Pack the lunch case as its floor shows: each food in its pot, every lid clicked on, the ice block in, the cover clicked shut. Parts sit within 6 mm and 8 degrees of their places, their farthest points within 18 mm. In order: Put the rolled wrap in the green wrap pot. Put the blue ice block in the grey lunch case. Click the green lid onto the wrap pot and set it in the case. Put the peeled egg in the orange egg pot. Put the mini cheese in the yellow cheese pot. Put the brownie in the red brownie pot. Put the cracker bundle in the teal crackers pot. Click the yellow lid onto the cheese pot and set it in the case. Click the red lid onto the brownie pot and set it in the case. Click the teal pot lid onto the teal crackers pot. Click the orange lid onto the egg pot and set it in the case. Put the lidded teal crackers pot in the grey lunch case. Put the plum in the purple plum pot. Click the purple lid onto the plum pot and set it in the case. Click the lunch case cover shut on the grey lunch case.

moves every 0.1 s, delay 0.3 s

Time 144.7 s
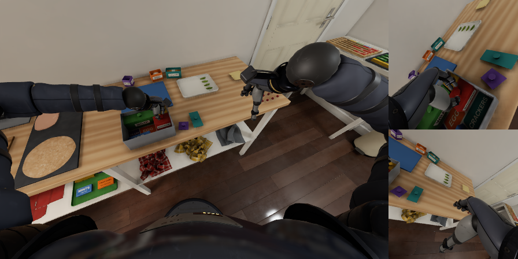C555 R548581334500600500494500600096t515488623i521606624m504606625r487607622l472604602e624560289 L458620355501600499490499400024t514472624i524432625m506433625r490458556l478458551e389545293

Lr500500503
Lr500500502l500500502
Rr500499500 L500499500
Ri501500500m501500500r500480501l501492504 Lr500500502l501500502
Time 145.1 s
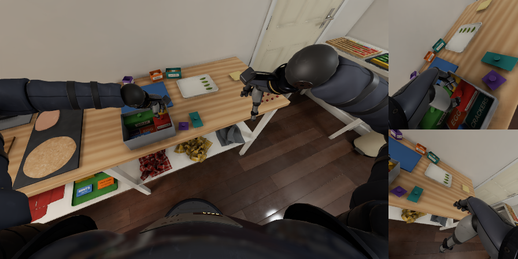C555 R548582334500600500494500600096t515488623i521606624m504606625r487607622l472604602e624560289 L458619355501600499490499400025t515473624i524433625m506433625r490459563l478461556e388543293

Ri502500500m502500500r501448487l503463506 Lr500500502
Ri502500500r502438457l507439486 Lr500501501l500500502
Rr502460447l506448460 Ll500500501
Rl504475456
Rr501499488l501496474
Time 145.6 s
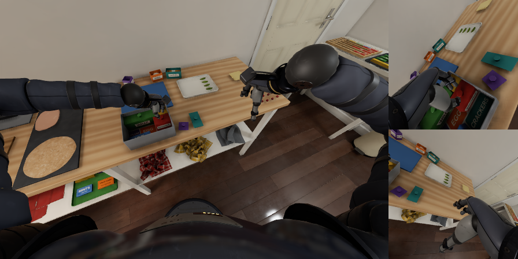C555 R548582334500600500494500600096t515488623i522605624m505606625r488581621l473590608e624560289 L458618355501600499490499400025t515473624i524433625m506433625r490459565l479461558e388543293

Rr500500498
R499501501t500504501i500493501m500496500r500500497l500501495 L498499499
R494506504500502500500t500512501i500485501m500488500 L492496499500498500500
R487513508500504500500i501486501m500488500 L483494499500495500500
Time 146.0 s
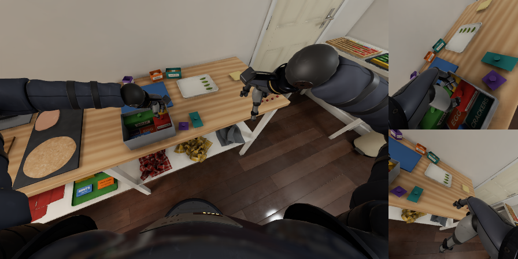C555 R548582334500600500494500600096t515488623i523606624m506606625r490540569l479538565e624560289 L458618355501600499490499400025t515473624i524433625m506433625r490460566l478461559e388543293

R479522514500507500500t500513500i501489500m500488500 L470494497500492500500
R472529519500510500500t500512500i500489500m500488500 L459495496500491500500
R469531521500511500500t500513500i500489500m500488500 L453496496500490500500e477498472
R469531521500511500500t500513500i500489500m501488500 L453497496500489500500e480498473
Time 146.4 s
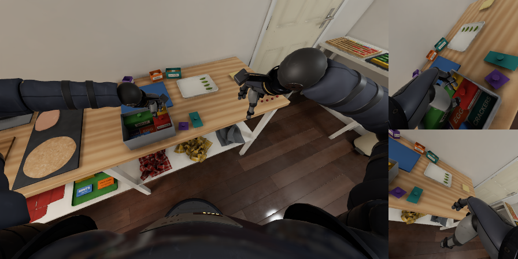C555 R545585336500600500497500600081t515498624i523592626m506596625r490540566l478539560e621562292 L454617355500600499494499400025t515473624i524433625m506433625r490460566l479461559e386543291

R471532521500510500500t500511500i500488500m501488500 L455497496500489500500e482500473
R471532521501510500500t500510500i500494500m500488500 L455497496499489500500
R470532521501511500500t500508500i500495500m500495500 L455497495499489500500
R470531521500511500500t500502500m500496500e462513515 L456497496500490500500
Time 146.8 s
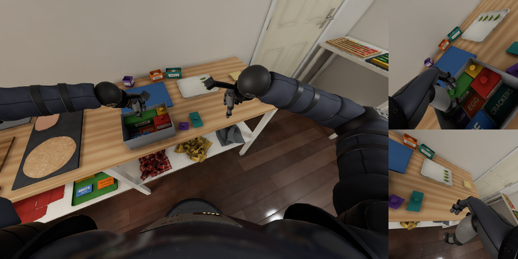C555 R533598345500600499513501599052t515513624i524578626m506581625r490540566l478539560e607570304 L435615353501600500509499400025t515473624i524433625m506433625r490460566l479461559e377542279

R470531520500510500500m500499500 L463498497500492500500
R471532520501510500500t500504499i500496499m500496499r500500499 L474499497500494501500
R471532521501511500500t500502500i500499500m500499500r500500499 L487499499500496501500
R473531520501510500500t500504499i500498499m500498499 L495499500
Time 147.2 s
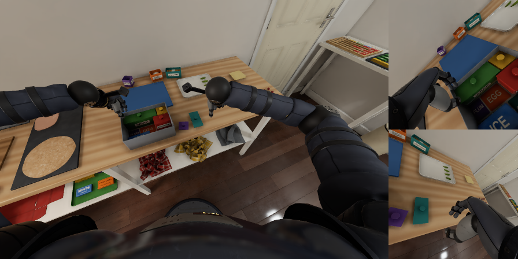C555 R519612354500600499529501596033t515523624i524570626m506571625r490540566l478539560e590577312 L415613351501600499526499403025t515473624i524433625m506433625r490460566l479461559e370543267

R479527515501508501500t500500501i500501500m500501500r500500501
R486520510500506501500
R493511505500503500500
R498504502501501500500
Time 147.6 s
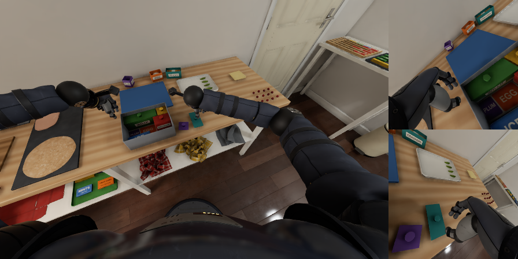C555 R506626363501600500544500590028t515525624i524568625m506569625r490540566l478539560e572584315 L407613350501600499532499405025t515473624i524433625m506433625r490460566l479461559e368544263

Ri500501500
R500500500
R500500500
hold
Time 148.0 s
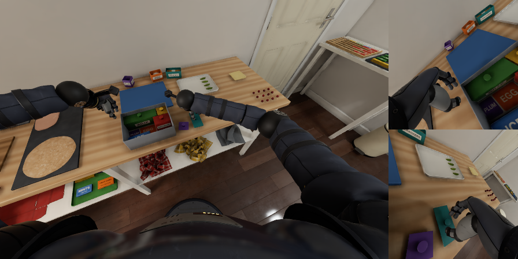C555 R502632366500600500549500587029t515525625i524569625m506569625r490540566l478539560e566586315 L407613350501600499532499405025t515473624i524433625m506433625r490460566l479461559e368544263

hold
R501508500e500500500
R501515501
R501514501
R500510500
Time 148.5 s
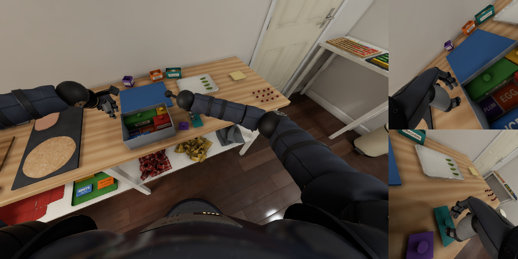C555 R502633366500600500549500587030t515525625i524569625m506569625r490540566l478539560e566586315 L407613350501600499532499405025t515473624i524433625m506433625r490460566l479461559e368544263

R500505500
hold
R500502500500501500500t500499499
hold
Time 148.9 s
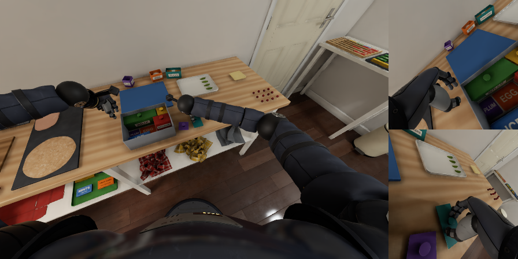C555 R502638366500600500549500587030t515525625i524569625m506569625r490540566l478539560e565588314 L407613350501600499532499405025t515473624i524433625m506433625r490460566l479461559e368544263

hold
R500502500t501503500i500497500m500497500
Ri500496500m500496500 L500500500
R500503500m500496500
Rt501504500i500495500m500496500
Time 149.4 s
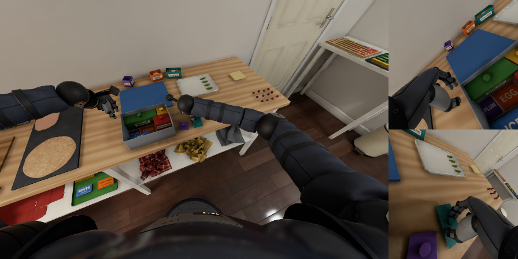C555 R502638366500600500550500587030t514524624i524569625m506569625r490540566l478539560e565588314 L407613350501600499532499405025t515473624i524433625m506433625r490460566l479461559e368544263

Rt501504500i500496500m500496500
Rt501504500i500496500m500496500
Rt501505500i500495500m500501500
Rt501506500i500495500m500501500
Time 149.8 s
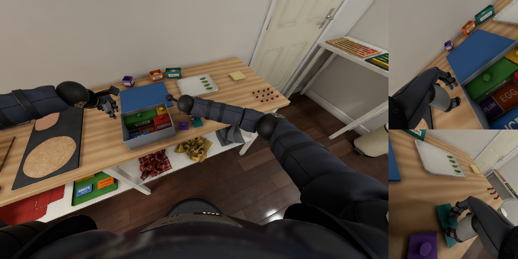C555 R502638367500600500550500587025t514525624i524565625m506565625r490540566l478539560e565588314 L407613350501600499532499405025t515473624i524433625m506433625r490460566l479461559e368544263

Rt501507500i499500500
Rt501507500
Rt500507500
Rt500507500
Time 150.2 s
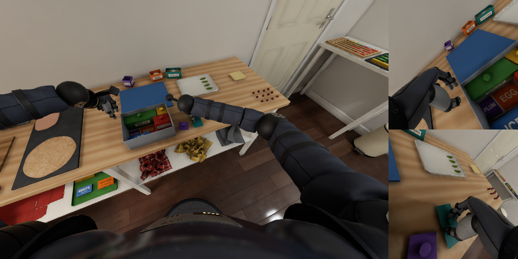C555 R502638367500600500550500587020t515528625i524561626m506564625r490540566l478539560e565588314 L407613350501600499532499405025t515473624i524433625m506433625r490460566l479461559e368544263

Rt500503499i500498499
Rt501506498i500495499m500496499r500500498l501500499
Rt501510496i500493498m500494498r500500497l501500497
Rr500500497
Rr500500497l501500497
Rr500500497
R501503500r500500497l500500498
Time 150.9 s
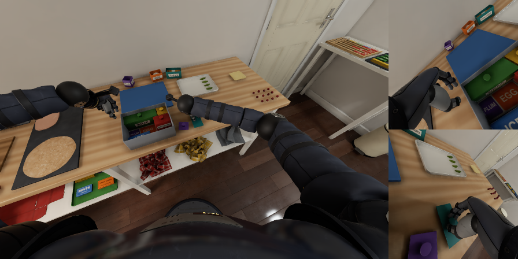C555 R502638367500600500550500587014t515534624i524562625m507563625r490540564l479540558e565588314 L407613350501600499532499405025t515473624i524433625m506433625r490460566l479461559e368544263

hold
R501501500r500500497l500500498
R501498500
R501490500r500501497l500501498
R500480500
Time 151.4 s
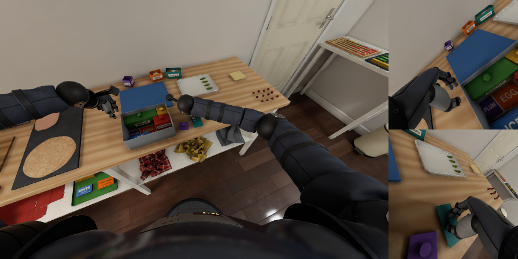C555 R502638367500600500550500587014t515534624i524561625m507563625r490540560l479540555e565588314 L407613350501600499532499405025t515473624i524433625m506433625r490460566l479461559e368544263

R500470500
R500462500t502509498r500501499l500501499e502482508
R500458500e502480508
R500460500e501475509
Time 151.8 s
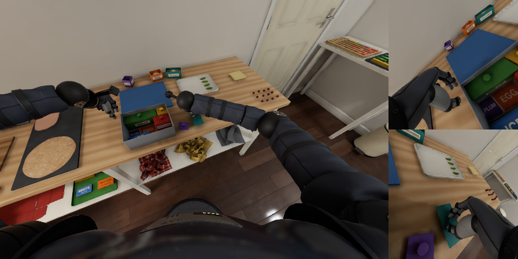C555 R502632366500600500550500587014t515534624i524561625m507563625r490541557l478541552e565586315 L407613350501600499532499405025t515473624i524433625m506433625r490460566l479461559e368544263

R500468500r499501499e502472509
R500477500
R500488500
hold
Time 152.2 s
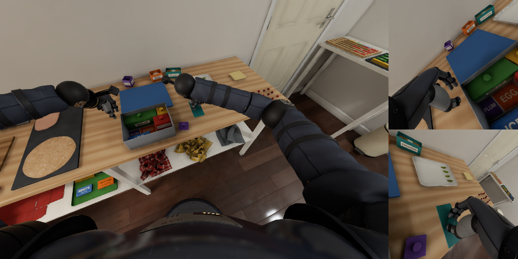C555 R502615367500600501550500587014t515534624i524561625m507563625r490541557l478541552e566577318 L407613350501600499532499405025t515473624i524433625m506433625r490460566l479461559e368544263

hold
hold
B502500506
B506500516
B510500529
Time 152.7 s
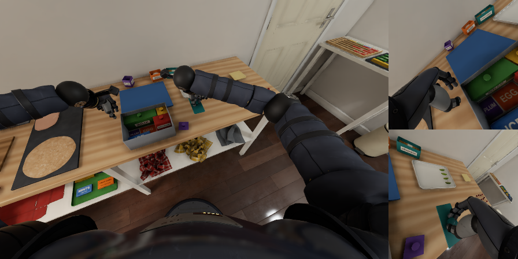C555 R502610366500600500550500587014t515534624i524561625m507563625r490542556l478542551e566572320 L407613350501600499532499405025t515473624i524433625m506433625r490460566l479461559e368544263

L499501501 B513501541
R498500501 L498501500 B517501552
B520501561
R499500500 L499500499 B522502570
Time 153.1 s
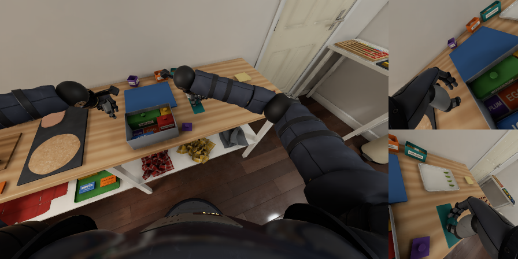C555 R502610367500600500550500587014t515534624i524561625m507563625r490542556l478542551e567572318 L407613350501600499532499405025t515473624i524433625m506433625r490460566l479461559e369544264

R499500500500499500500 B524502578
B526503581
L499500500 B528503584
R499500500 B528503585
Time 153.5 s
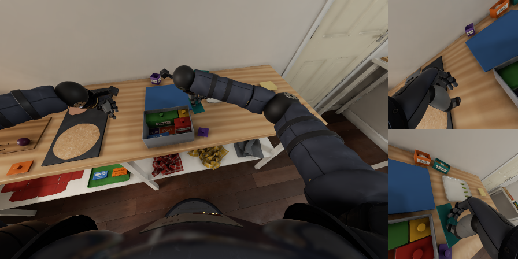C555 R502610367500600500549500587014t515534624i524561625m507563625r490542556l478542551e568572317 L407613350501600499532499405025t515473624i524433625m506433625r490460566l479461559e369544265

B528503584
B527503581
B526503576
B524503570
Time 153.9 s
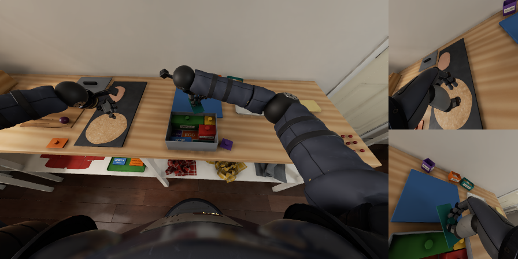C555 R501610366500600500549500587014t515534624i524561625m507563625r490542556l478542551e569572316 L407613349501600499532499405025t515473624i524433625m506433625r490460566l479461559e369544265

B521503562
B518502552
B515502541
R502499499 L502499500 B512502531
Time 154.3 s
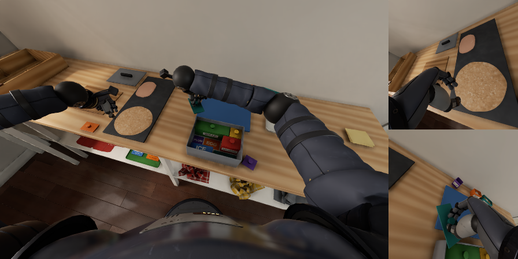C555 R502610366500600500549500587014t515534624i524561625m507563625r490542556l478542551e569572317 L407613350501600499532499405025t515473624i524433625m506433625r490460566l479461559e369544264

B508502520
R502500499 B503502508
R503500499 L502500500
L502499499
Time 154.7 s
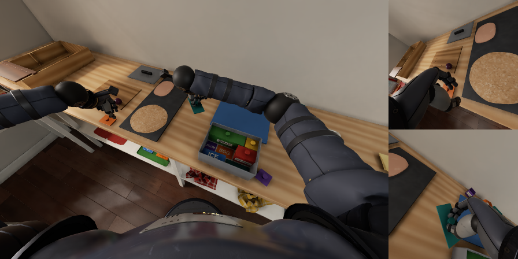C555 R502610366500600500549500587014t515534624i524561625m507563625r490542556l478542551e567572319 L407613350501600499532499405025t515473624i524433625m506433625r490460566l479461559e369544263

hold
hold
R510501502500499500500 B500500500
R523501502500498500500
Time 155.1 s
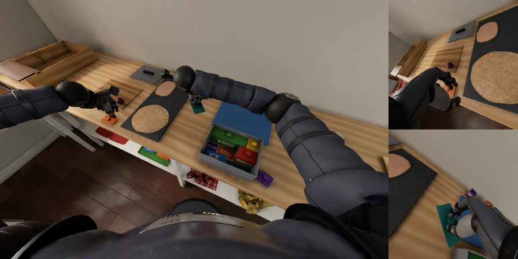C555 R502610367500600500549500587014t515534624i524561625m507563625r490542556l478542551e566572320 L407613350501600499532499405025t515473624i524433625m506433625r490460566l479461559e368544263

R539501503500496500500
R550501505500494500500
R554502505500494500500e552496483
R554502505500494500500e550494480
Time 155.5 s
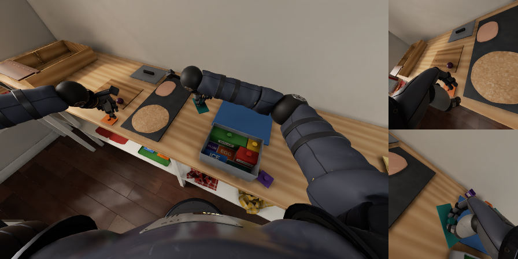C555 R509611367500600500547500588014t515534624i524561625m507563625r490542556l478542551e572573319 L407613350501600499532499405025t515473624i524433625m506433625r490460566l479461559e369544263

R554501505500494500500e547494477
R554502505500495500500
R554502505500495500500
R554502506500494500500t500510497r500501500l500500499
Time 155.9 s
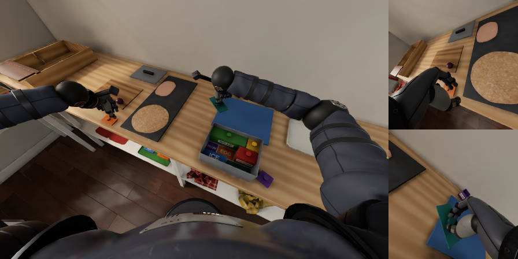C555 R533611370500600500538500592014t515534624i524561625m507563625r490542556l478542551e593572312 L407613350501600499532499405025t515473624i524433625m506433625r490460566l479461559e368544263

R554502506500494500500
R554502505500494500500e531490470
R554502505500494500500
R554501505500495500500
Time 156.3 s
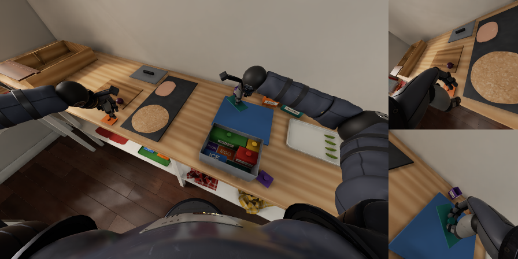C555 R557612373500600500530500595013t515534624i524561625m507563625r490542556l478542551e611570300 L407613350501600499532499405025t515473624i524433625m506433625r490460566l479461559e368544263

R554502505500495500500
R554502506501494500500
R554502506501494500500
R554502505500495500500
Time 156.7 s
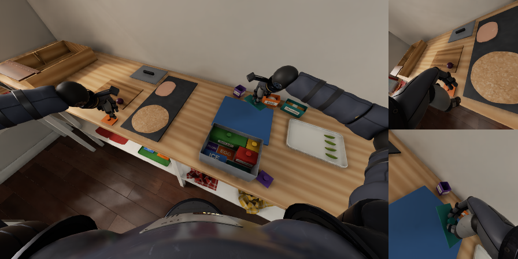C555 R581614376500600500521500598013t515534624i524561625m507563625r490543556l478542551e624566288 L407613350501600499532499405025t515473624i524433625m506433625r490460566l479461559e368544263

R554502505500494500500
R554502506500494500500
R554501506500494500500e503494495
R553502505501494500500
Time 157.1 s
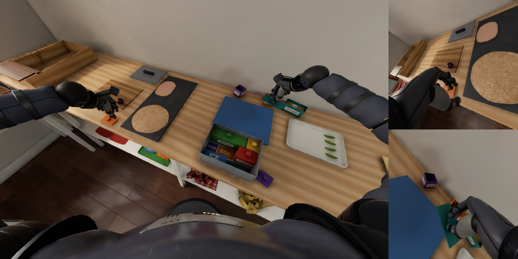C555 R605615378500600500513500599013t515534624i524561625m507563625r490543556l478542551e630564279 L407613350501600499532499405025t515473624i524433625m506433625r490460566l479461559e368544263

R554502505501494499500
R552504505500495499500
R541505504500496499500
R529506503500496499500
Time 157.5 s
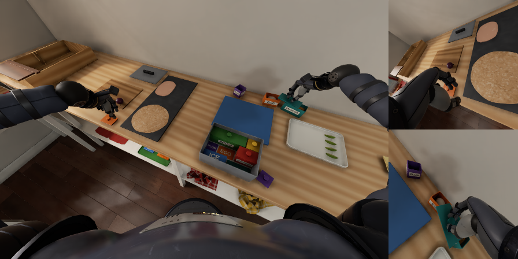C555 R629615381499600500504500600013t515534624i524561625m507563625r490543556l478542551e631562277 L407613350501600499532499405025t515473624i524433625m506433625r490460566l479461559e368544263

R516505502t502510497i498495498
hold
R501500499
hold
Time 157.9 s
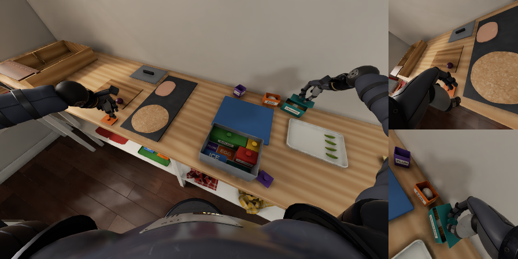C555 R645617383499600500497500600013t515534624i524561625m507563625r490543556l478542551e627564282 L407613350501600499532499405025t515473624i524433625m506433625r490460566l479461559e368544263

hold
hold
R494507503503499496500
R488514505506498493500
R491516503506499494500
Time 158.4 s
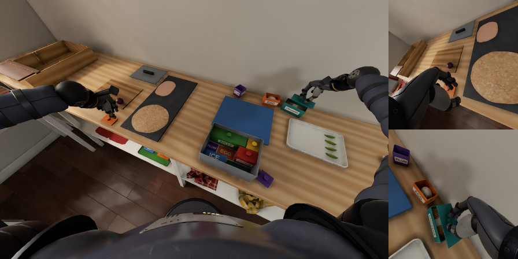C555 R646618383500600500497500600013t515534624i523562625m507563625r490543556l478542551e627565283 L407613350501600499532499405025t515473624i524433625m506433625r490460566l479461559e368544263

R496513500505500496500
R497508498503500498500
R497503497
R499502499497500503500
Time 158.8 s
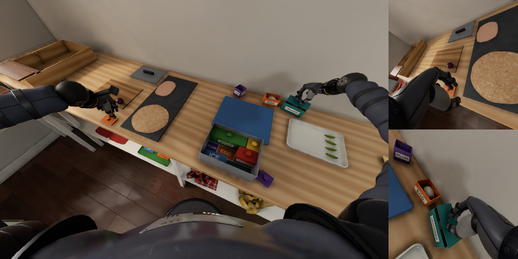C555 R643623385507600507495494600013t515534624i523562625m507563625r490543556l478542551e628566280 L407613350501600499532499405025t515473624i524433625m506433625r490460566l479461559e368544263

R502503502493500506500
R503504504493500506500t500509497i499495499
R502504503495499505500
R501503501
